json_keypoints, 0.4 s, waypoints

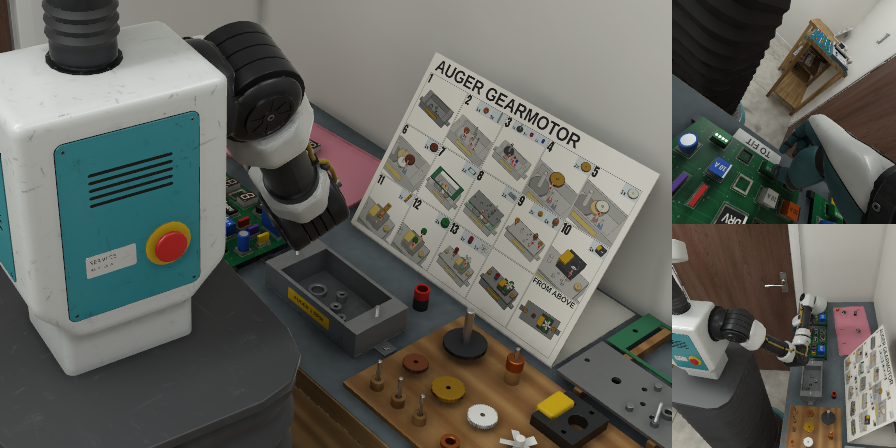R 398 -293 51, 0 0 -100, -16 99 0, 10, tips 15 29 125, 15 64 125, 6 44 74, -10 40 66, -21 39 59. Base. Camera -879 342 1039, 66 -48 -58, -56 -83 6
{"arm": {"points": [398.3, -292.7, 171.2, 400.1, -307.1, 51.1, 395.5, -277.9, 51.2], "thumb": [15.3, 29.2, 124.7], "index": [15.1, 63.9, 125.3], "middle": [6.4, 43.7, 73.9], "ring": [-9.6, 40.4, 65.9], "little": [-21.0, 39.2, 59.4]}, "base": [0.0, 0.0, 0.000]}

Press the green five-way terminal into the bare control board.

{"arm": {"points": [396.5, -291.9, 156.8, 398.6, -306.2, 36.8, 394.0, -277.1, 36.9], "thumb": [15.2, 29.9, 124.2], "index": [14.9, 63.8, 125.3], "middle": [6.3, 43.8, 73.9], "ring": [-9.7, 40.4, 65.9], "little": [-20.8, 39.1, 59.5]}, "base": [-0.1, -0.2, 0.000]}
